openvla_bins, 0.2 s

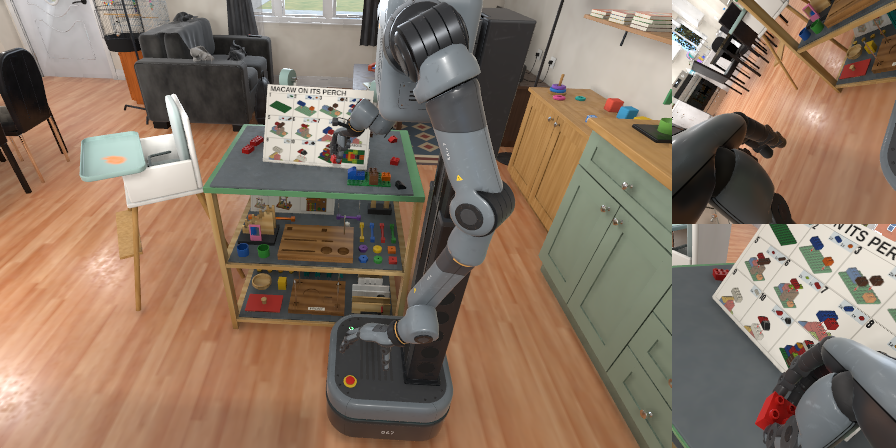R 2 -241 1367, -22 84 50, -27 -54 79, 25, tips 17 25 123, 25 66 125, 6 67 124, -14 43 56. L 86 358 1052, -22 86 46, 82 42 -39, 96, tips 17 13 122, 29 -106 123, 6 -107 125, -18 -107 121. Base. Camera 1520, 2 -81 -59

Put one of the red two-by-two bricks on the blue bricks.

158 128 142 133 160 132 29 128 128 128 128 128 128 128 128 128 128 128 128 128 128 128 128 128 128 255 128 128 128 128 128 128 128 128 128 128 128 128 128 128 128
